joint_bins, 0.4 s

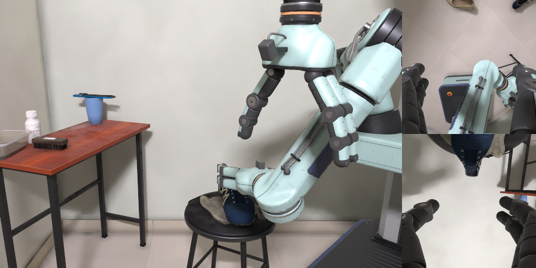R joints -35 87 -48 96 -43 92 31, 398 -351 602, -63 -75 -21, 76 -64 1, 109, tips 0 -66 177, 15 65 178, -15 65 178. L joints -43 57 -24 62 -23 87 92, 638 -89 802, 0 0 -100, 0 -100 0, 152, tips 0 92 177, 15 -91 178, -15 -91 178. Torso joints 279. Camera 1125 185 956, -69 -68 -26, -70 71 1

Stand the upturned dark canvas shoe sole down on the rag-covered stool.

129 128 128 127 128 128 128 182 128 128 128 128 128 128 128 128 128 128 128 128 128 128 128 128 255 128 128 128 128 128 128 128 128 128 128
